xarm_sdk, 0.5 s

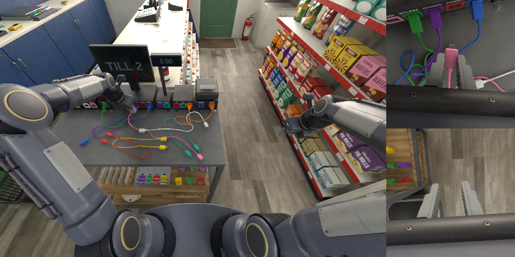R 415 -382 1011, 34 0 -94, 1 -100 0, 31. L 595 311 966, 32 -11 -94, -30 -96 1, 17. Base. Head 0 52. Camera 48 0 1506, 62 0 -79, 0 -100 0
right.set_servo_cartesian([414.7, -382.5, 1010.6, -179.9, -20.0, 0.5])
right.set_gripper_position(240)
left.set_servo_cartesian([595.2, 311.0, 965.6, 179.6, -19.9, -17.1])
left.set_gripper_position(129)
base.move(0.0, 0.0, 0.0)
head.move(-0.1, 51.7)

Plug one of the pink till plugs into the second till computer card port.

right.set_servo_cartesian([414.9, -382.3, 1010.5, -179.9, -20.0, 0.5])
left.set_servo_cartesian([620.6, 392.6, 930.1, 180.0, -19.9, -0.1])
left.set_gripper_position(0)
base.move(0.1, 0.0, 0.0)
head.move(-0.2, 51.5)
